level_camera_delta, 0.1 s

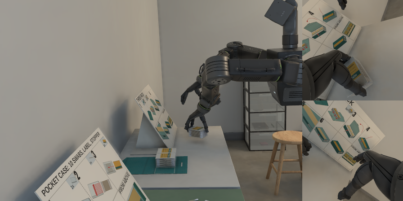R 199 369 1723, 0 100 0, -98 0 17, 81, tips 13 -15 101, 17 91 103, 3 94 103, -11 95 99, -24 92 83. L 199 471 1547, 5 100 -5, 77 -7 -64, 81, tips 13 11 103, 18 -86 105, 3 -81 105, -11 -80 102, -23 -88 86. Base. Camera 532, -1 19 98, 100 7 0

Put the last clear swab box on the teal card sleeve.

R500500499500500500500i501503498m500500500r500500500l500500500 L467483439500488500486t500484503i500509501m500502500r500501500l500500500 B500500500
